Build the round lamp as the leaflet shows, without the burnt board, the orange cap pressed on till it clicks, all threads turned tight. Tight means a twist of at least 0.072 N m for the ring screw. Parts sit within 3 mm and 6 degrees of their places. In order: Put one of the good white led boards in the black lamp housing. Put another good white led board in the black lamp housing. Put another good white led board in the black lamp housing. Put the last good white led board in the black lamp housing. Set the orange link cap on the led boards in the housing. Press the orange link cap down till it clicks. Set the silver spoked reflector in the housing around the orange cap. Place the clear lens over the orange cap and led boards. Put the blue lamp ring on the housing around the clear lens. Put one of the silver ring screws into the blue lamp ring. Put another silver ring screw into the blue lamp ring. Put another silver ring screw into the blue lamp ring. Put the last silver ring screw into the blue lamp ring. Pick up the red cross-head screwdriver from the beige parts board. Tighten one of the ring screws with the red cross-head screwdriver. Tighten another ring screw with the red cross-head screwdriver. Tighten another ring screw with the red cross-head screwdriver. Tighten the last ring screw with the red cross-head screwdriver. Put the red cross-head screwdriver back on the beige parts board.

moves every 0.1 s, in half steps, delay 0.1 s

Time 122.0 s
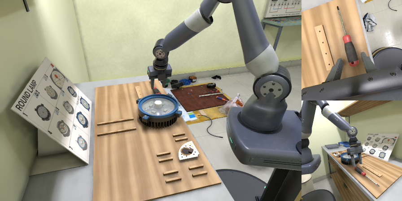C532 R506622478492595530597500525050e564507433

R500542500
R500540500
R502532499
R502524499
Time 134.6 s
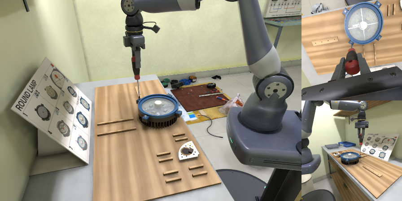C532 R483579445500600500514500401031e564504422

R502502503500608500500
R502502503500610500500
R504502502499610498500
R504502502499610498500
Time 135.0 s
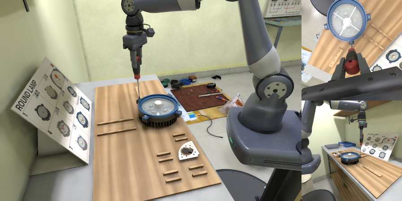C532 R483579445500600500438500421031e564504422

R504502502499610498500
R504502502499610498500
R506502501499610498500
R504502500500610500500
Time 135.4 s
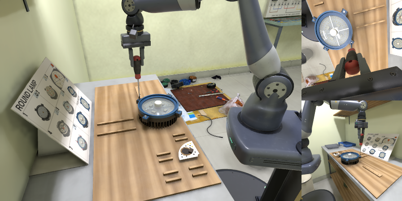C532 R484579445500600500400500490031e564504422

R504502500499610498500
R504502500499610498500
R504502500499610498500
R504502500499608498500
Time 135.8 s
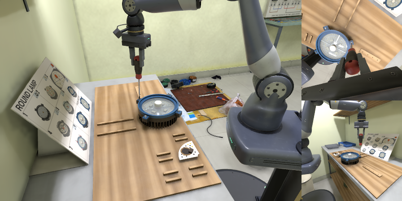C532 R484579445500600500425500566031e565504422

R503502498499608498500
R503502498500610500500
R503502498500600500500
R503496498500556500500
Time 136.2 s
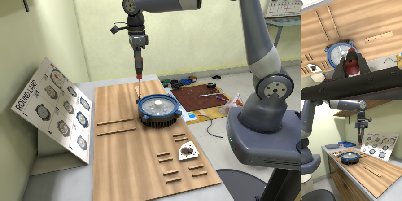C532 R485579445500600500492500600031e565503422

R503490501500504500500
R501488502500448500500
R501494502500408500500
R501498502500390500500
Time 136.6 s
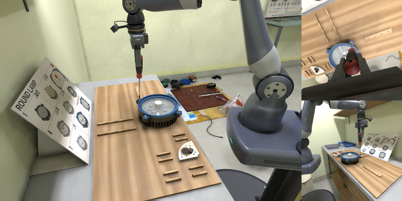C532 R485578445500600500464500593031e565503422

R499498503500388500500
R499498503498388501500
R498498501498388501500
R500498500500386500500
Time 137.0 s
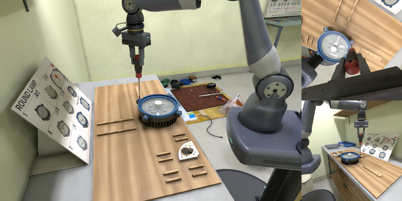C532 R484577445500600499407500536031e565504422

R500498500501386502500
R500498500500388500500
R500498500500388500500
R501500497498388501500
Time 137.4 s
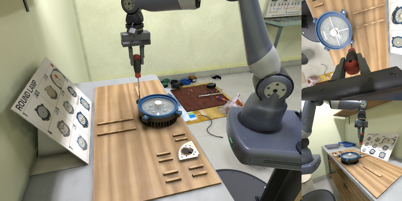C532 R484577445500600500411500454031e564504422

R501500497498386501500
R502498499500386500500
R502498499501386502500
R503498498501386502500
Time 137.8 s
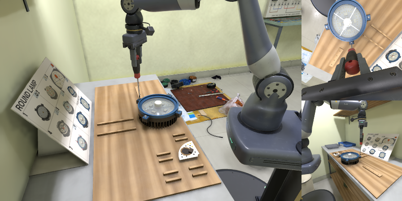C532 R483578445500600500476500403031e564504422

R503498498500386500500
R503498498500386500500
R503498498500388500500
R503498498500388500500
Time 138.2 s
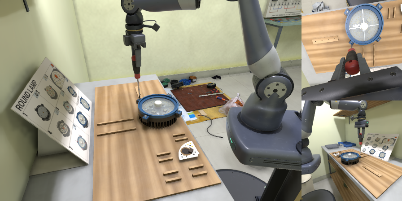C532 R484577444500600500556500417031e564504422

R503498498498386501500
R504498500498386501500
R506500501501394502500
R503506501501434502500
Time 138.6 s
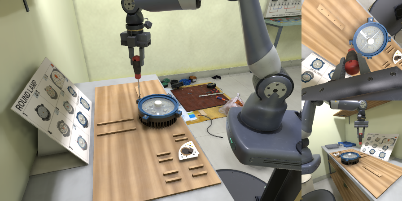C532 R484578444500600500599500485031e565503421

R502510499500476500500
R503508501500496500500
hold
R503502501
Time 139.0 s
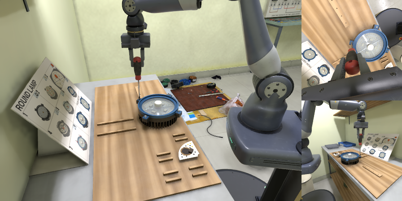C532 R484579444500600500600500496031e565503421

hold
R501502502499508498500
R501502502499548498500
R500502500500592500500
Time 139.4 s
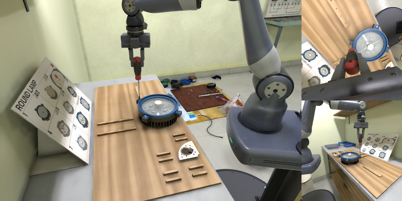C532 R484579444500600500598500482031e564504422

R500502500502612499500
R500502500499616498500
R499502503499618498500
R501502502500618500500
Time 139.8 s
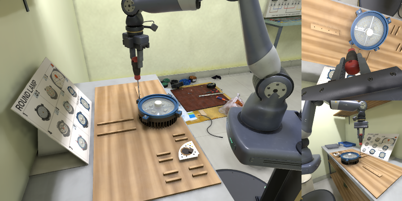C532 R483579444500600500553500415031e564504422

R501502502500618500500
R502502503499614498500
R502502503499616498500
R502502503499616498500
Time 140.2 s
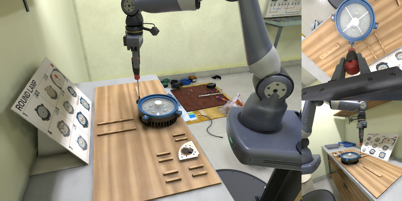C532 R483579445500600500471500404031e564504422

R504502502499618498500
R504502502499616498500
R504502502500616500500
R506502501499614498500
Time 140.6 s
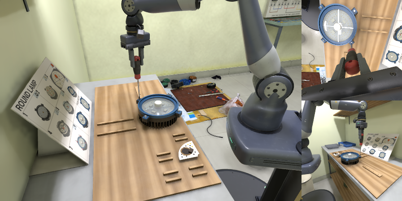C532 R484579445500600500408500460031e564504422

R506502501499618498500
R506502501499616498500
R504502500499618498500
R504502500499616498500
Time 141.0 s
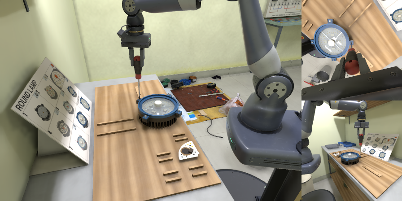C532 R484579445500600500410500544031e565504422

R504502500499616498500
R504502500500616500500
R505502497500616500500
R503502498499608498500
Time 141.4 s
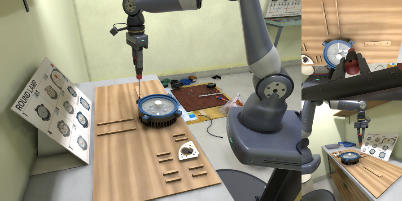C532 R485579445500600500473500596031e565503422

R502496499499562498500
R503490501499506498500
R503488501500448500500
R501492502501408502500
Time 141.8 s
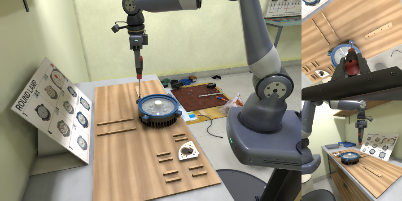C532 R485578445500600500483500599031e565503422

R499496503501390502500
R499498503498386501500
R499500503498388501500
R500498500500388500500
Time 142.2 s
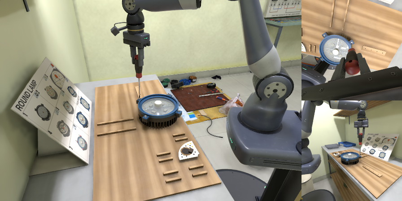C532 R484578445500600499416500554031e565504422

R500498500500388500500
R500498500500388500500
R500500500500386500500
R500498500498386501500
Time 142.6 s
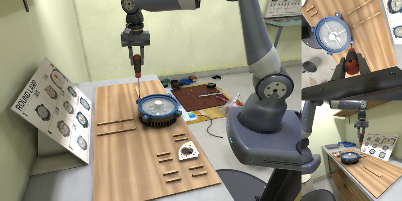C532 R484578445501600500404501473031e564504422

R499498498498388501500
R502498499501388502500
R502500499501388502500
R502498496500388500500
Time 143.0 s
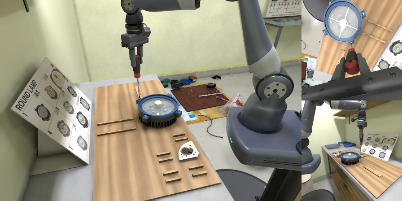C532 R483578445500600500457500410031e564504422

R501498497500388500500
R503498498500386500500
R503500498500386500500
R503498498498386501500
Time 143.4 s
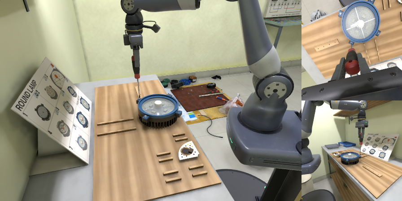C532 R484578444500600500538500407031e564504422

R503498498498386501500
R504498500501388502500
R504498500501388502500
R504498500500394500500
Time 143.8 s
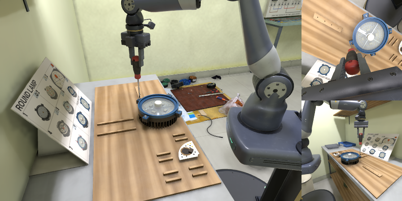C532 R484578444500600500594500466031e565503421

R503504501500432500500
R503512501
hold
R503502501500500500500
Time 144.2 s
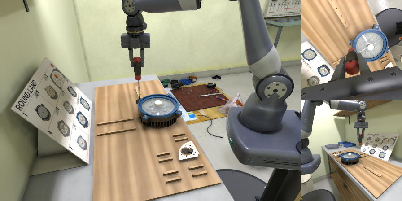C532 R484579444500600500600500496031e565503421

hold
hold
R501502502500548500500
R500502500500596500500
R500502500500614500500
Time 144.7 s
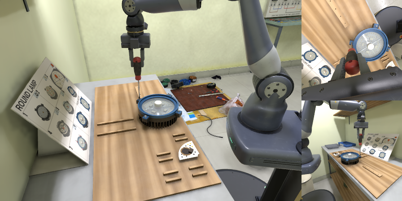C532 R484579444500600500596500473031e565504422

R500502500499616498500
R499502503499616498500
R499502503499618498500
R502502503500616500500
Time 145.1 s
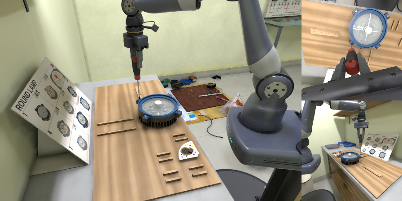C532 R483579444500600500543500410031e564504422

R502502503500616500500
R502502503499616498500
R502502503499616498500
R504502502500616500500
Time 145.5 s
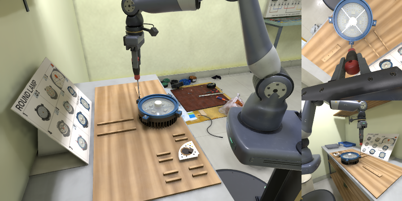C532 R483579445500600500460500408031e564504422

R504502502500616500500
R504502502499616498500
R504502502499618498500
R506502501499618498500
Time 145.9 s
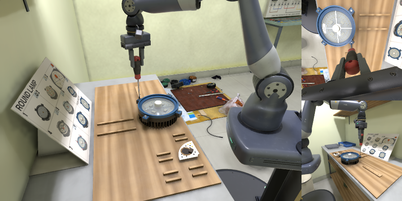C532 R484579445500600500405500470031e564504422

R506502501499618498500
R504502500499618498500
R504502500499618498500
R504502500500618500500
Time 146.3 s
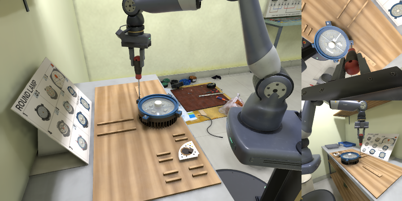C532 R484579445500600500415500553031e565504422

R503502498500616500500
R503502498499616498500
R503502498499606498500
R503496498500562500500
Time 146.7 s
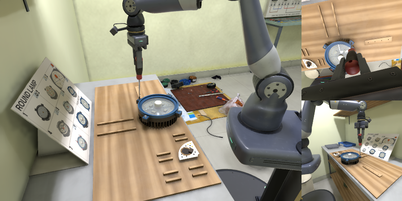C532 R485579445500600500483500599031e565503422

R503490501500506500500
R501488502500448500500
R501494502500408500500
R501498502500392500500
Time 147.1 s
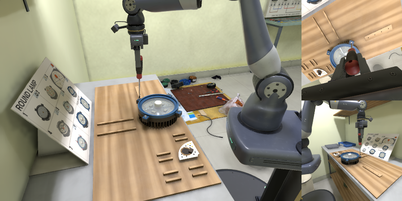C532 R485578445500600500473500596031e565503422

R501498502500388500500
R499498503498386501500
R498498501498386501500
R498498501500388500500
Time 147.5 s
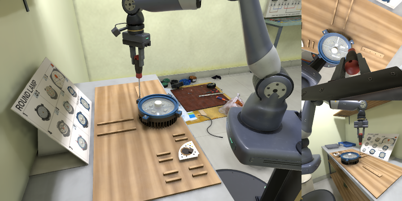C532 R484578445500600500411500545031e564504422

R500498500501386502500
R500498500498386501500
R502498499500388500500
R500500500500388500500
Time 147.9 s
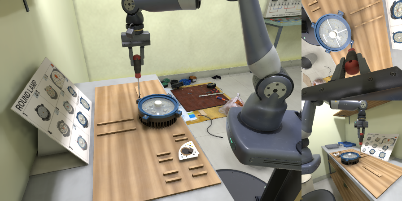C532 R484578445500600499407500463031e564504422

R501498497500388500500
R501498497498388501500
R502498496498386501500
R503498498501388502500
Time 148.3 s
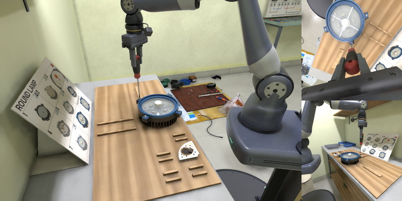C532 R483578445500600499465500406031e564504422

R503498498501386502500
R503498498500386500500
R502498499500388500500
R503498498500388500500
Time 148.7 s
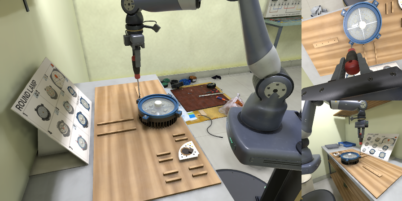C532 R484578444500600500548500412031e564504422

R504500500498388501500
R504498500499388503500
R506500501501394502500
R504504500501432502500
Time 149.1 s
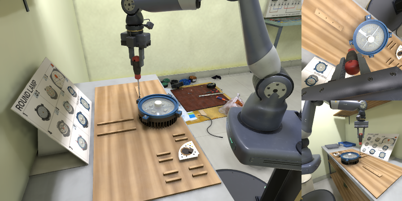C532 R484578444500600500597500476031e565503421

R502510499
R503508501500496500500
hold
hold
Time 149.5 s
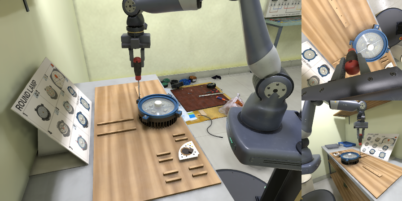C532 R484579444500600500600500496031e565503421

R500502500499548498500
R498502501499596498500
R498502501499616498500
R501502502500614500500
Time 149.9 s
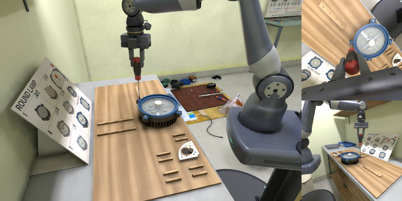C532 R484579444500600500588500453031e564504422

R501502502500616500500
R501502502499618498500
R499502503499616498500
R502502503499618498500
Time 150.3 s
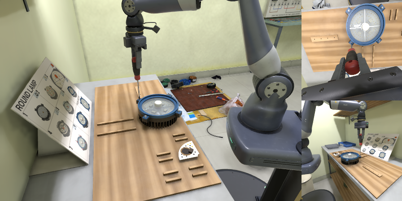C532 R483579444500600500523500403031e564504422

R502502503499616498500
R502502503499618498500
R504502502499618498500
R504502502500616500500
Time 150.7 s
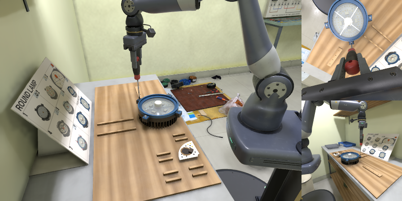C532 R483579445500600500441500419031e564504422

R504502502500616500500
R504502502499614498500
R504502502499616498500
R506502501499618498500
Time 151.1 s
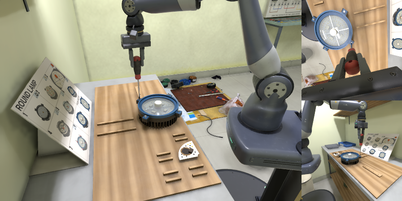C532 R484579445500600500400500491031e564504422

R504502500500616500500
R506502498500618500500
R504502500499618498500
R504502500499616498500
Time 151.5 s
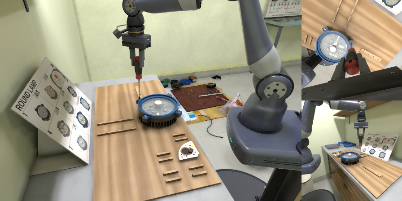C532 R484579445500600500428500569031e565503422

R503502498499616498500
R503502498500606500500
R503494498500562500500
R503488501500506500500
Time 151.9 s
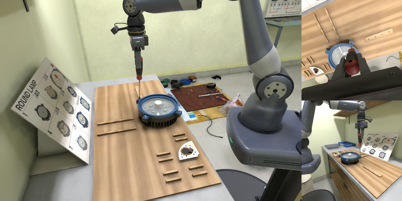C532 R485579445500600500498500600031e565503422

R501488502500448500500
R501496502500408500500
R501498502500392500500
R499498503500388500500
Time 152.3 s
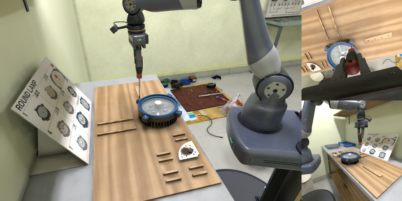C532 R485578445500600500455500589031e565503422

R499498503500386500500
R498498501498386501500
R500498500498388501500
R500498500500388500500
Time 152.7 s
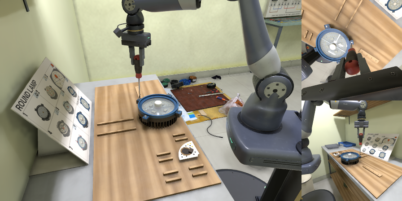C532 R484578445500600499403500525031e564504422

R500500500501388502500
R500500500500388500500
R502498499500388500500
R501498497498388501500
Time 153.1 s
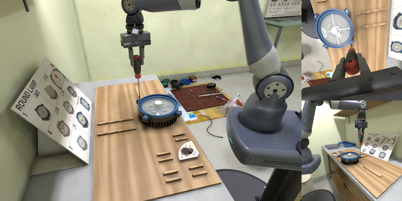C532 R484578445500600500417500445031e564504422

R501498497498386501500
R501498497500386500500
R502498499501388502500
R503498498501386502500
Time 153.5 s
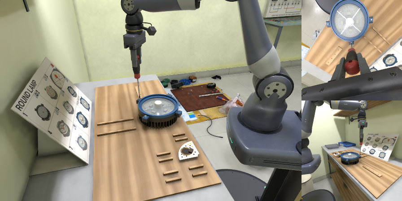C532 R483578445500600500486500401031e564504422

R503498498500386500500
R503498498500386500500
R503498498500388500500
R504498500498388501500
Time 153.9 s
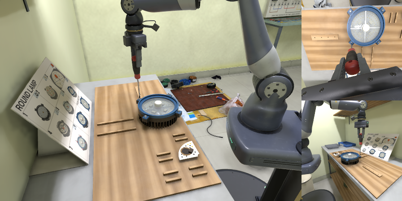C532 R484578444500600500565500424031e564504422

R504498500498386501500
R504500500501396502500
R503506501501434502500
R503510501
